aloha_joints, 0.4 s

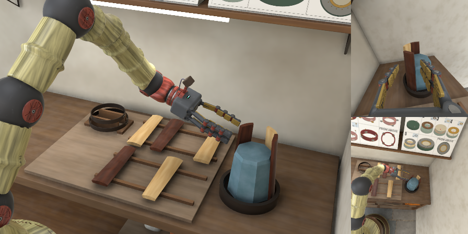R joints -12 35 5 99 -83 72 -37, 707 -127 192, 29 -90 -32, -96 -28 -8, 66. Torso joints 95. Base. Camera -133 -713 839, 62 59 -52, 70 -72 1
[-0.202, 0.609, 0.096, 1.735, -1.441, 1.255, -0.646, 0.50, 0.095, 0.000, 0.000, 0.000]

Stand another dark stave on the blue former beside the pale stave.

[-0.133, 0.371, 0.207, 2.052, -1.966, 1.059, -0.444, 0.50, 0.095, 0.000, 0.000, 0.000]
